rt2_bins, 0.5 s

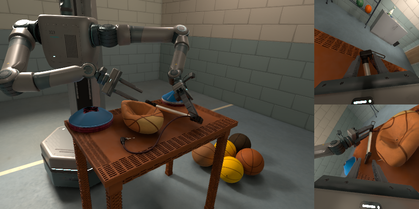R 327 447 716, -8 89 -46, 54 -35 -77, 42. L 441 720 671, 79 35 -49, 61 -50 62, 50. Camera 1219 564 1021, -93 -2 -36, -4 100 4

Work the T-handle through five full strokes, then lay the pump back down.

0 128 115 161 128 128 128 57 146 159 118 164 178 132 175
